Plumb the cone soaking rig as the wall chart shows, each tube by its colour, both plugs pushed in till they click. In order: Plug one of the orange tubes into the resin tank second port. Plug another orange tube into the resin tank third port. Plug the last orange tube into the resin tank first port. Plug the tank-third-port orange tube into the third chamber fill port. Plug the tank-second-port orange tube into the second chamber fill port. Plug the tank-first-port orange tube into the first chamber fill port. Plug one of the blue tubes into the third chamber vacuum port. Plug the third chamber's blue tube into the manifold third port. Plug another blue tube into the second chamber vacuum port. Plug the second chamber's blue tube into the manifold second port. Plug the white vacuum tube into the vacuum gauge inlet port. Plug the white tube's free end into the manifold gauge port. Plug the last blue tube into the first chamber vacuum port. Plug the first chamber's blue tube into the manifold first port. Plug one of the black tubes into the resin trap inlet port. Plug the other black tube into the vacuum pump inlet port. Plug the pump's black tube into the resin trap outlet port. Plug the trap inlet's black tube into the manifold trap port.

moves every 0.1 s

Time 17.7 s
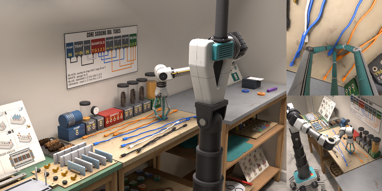C515 R532688822504600505427499568013t500488700i510505700m487508699e617598799

R503502499
R503499499
R504494498
R506483497500501499500i494497499e508490503
R511472494500503500500i493496499e515484504
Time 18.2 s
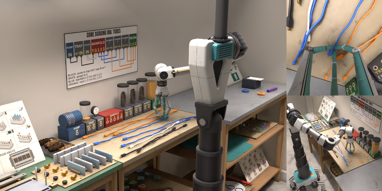C515 R533685822505600505427500569012t500488700i508505701m487508699e618597799

R529472488500509500500i493496499
R547481482500514500500
R561492477500518500500i496497498
R565497476500520500500t500513495i484490492m513491495
R565503476500520500500t500524490i471482483m527484487
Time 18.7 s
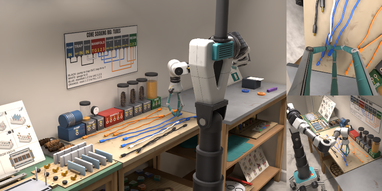C515 R555679814505600505445499583004t500489699i504504700m493506697e637589798

R561508477499519499500t500532485i462477475m535479481
R545516483499514499500t500523490i471481483m517487491
R526522490t500515494i480487490m505494498
R510521495t500514495i481488491m504495499
R503514498500501500500
